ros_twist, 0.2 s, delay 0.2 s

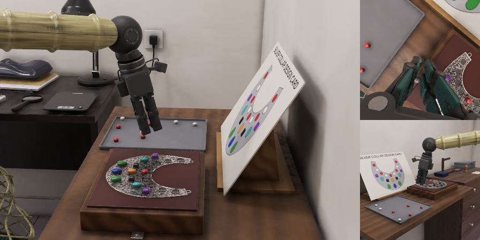R 798 -217 951, 21 13 -97, 50 -87 -1, 13. Base. Camera 1123 -1292 1380, -21 91 -35, 97 23 1

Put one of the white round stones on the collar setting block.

twist: {linear: {x: 0.078, y: -0.190, z: -0.023}, angular: {x: 0.00, y: 0.00, z: 0.00}}
gripper: {position: 0.008}
cmd_vel: {linear: {x: 0.000, y: 0.000}, angular: {z: 0.00}}
